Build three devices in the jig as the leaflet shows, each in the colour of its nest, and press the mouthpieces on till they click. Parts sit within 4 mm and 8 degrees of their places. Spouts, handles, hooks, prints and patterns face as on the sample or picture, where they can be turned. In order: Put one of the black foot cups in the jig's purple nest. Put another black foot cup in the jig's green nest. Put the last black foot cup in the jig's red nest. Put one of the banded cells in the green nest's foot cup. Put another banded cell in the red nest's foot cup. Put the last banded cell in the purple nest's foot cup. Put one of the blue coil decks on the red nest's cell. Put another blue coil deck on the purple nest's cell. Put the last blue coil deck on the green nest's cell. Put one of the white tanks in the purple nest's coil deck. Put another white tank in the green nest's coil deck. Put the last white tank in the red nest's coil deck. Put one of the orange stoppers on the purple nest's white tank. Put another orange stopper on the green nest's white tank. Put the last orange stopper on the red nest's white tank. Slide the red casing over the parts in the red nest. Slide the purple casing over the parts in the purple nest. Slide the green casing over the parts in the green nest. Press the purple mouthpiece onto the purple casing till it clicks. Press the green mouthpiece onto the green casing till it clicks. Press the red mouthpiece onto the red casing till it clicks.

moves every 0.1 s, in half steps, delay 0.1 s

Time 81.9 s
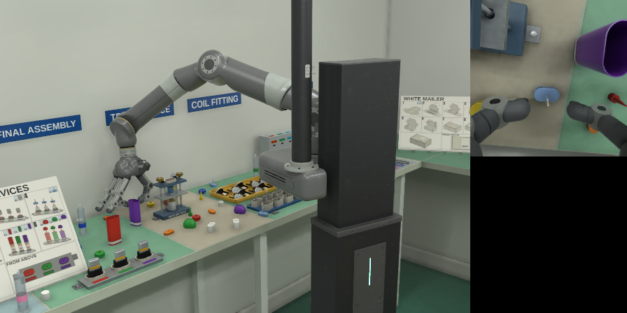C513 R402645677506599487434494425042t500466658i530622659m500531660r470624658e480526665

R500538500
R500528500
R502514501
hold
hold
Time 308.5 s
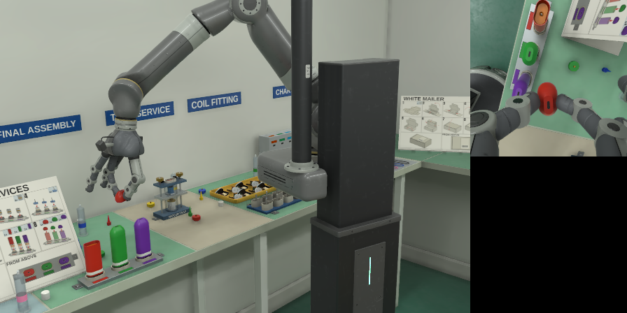C513 R412604582487599493419493558017t500478675i530594676m500518677r470600674e502481602

R456528411500526500500
R454536416500526500500
R457544424499526502500
R470548447499520502500
R484544470499514502500m500453471r500499500
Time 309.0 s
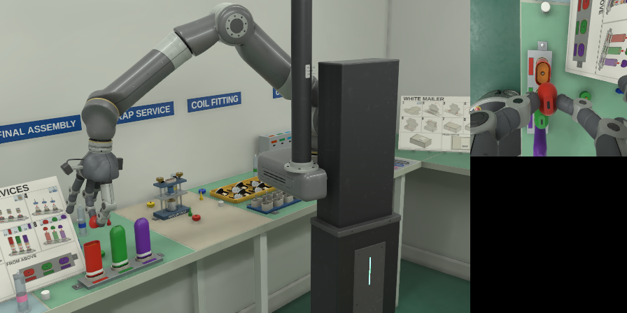C513 R401614561487599497435494575017t500478675i530594676m500518677r470600674e492495587

R493526491
R498508499r500498500
R500500500499500502500r500497501
Rr500496502
hold
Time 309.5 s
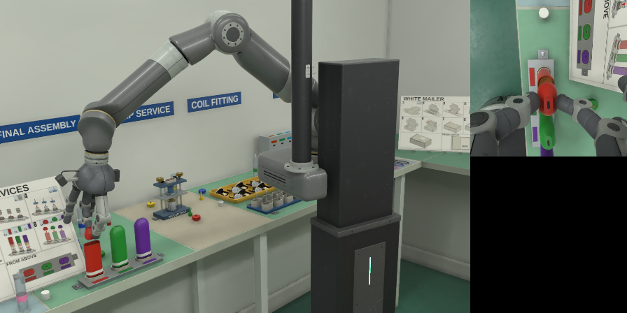C513 R400618559486599497437493578017t500478675i530594676m500518677r470597675e491497585

R497502497498504499500
R494504493499506497500
R495506496
R498508499
R500508500
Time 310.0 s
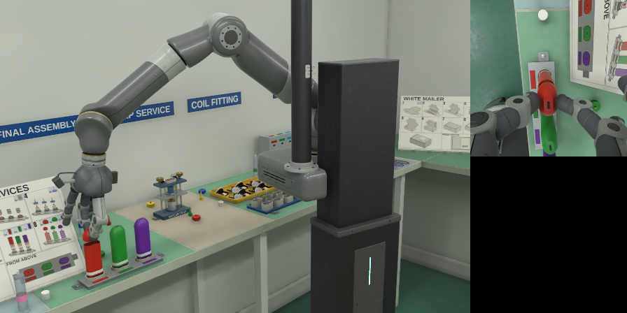C513 R399619558487599497439494579017t500478675i530594676m500518677r470595676e489499584

R500506500e501504492
hold
hold
hold
R502502501
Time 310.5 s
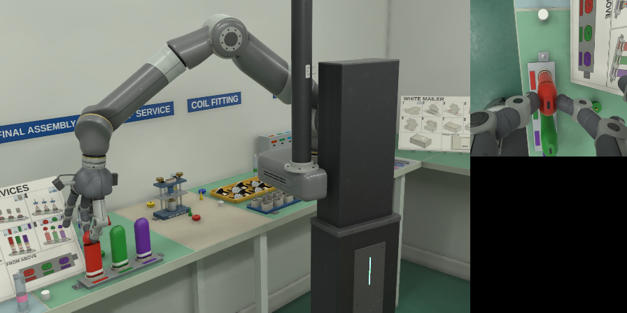C513 R399620558487599497439494579017t500478675i530594676m500518677r470595677e489500583

R502506501
R502506501
R500504500
R500504500
R500506500
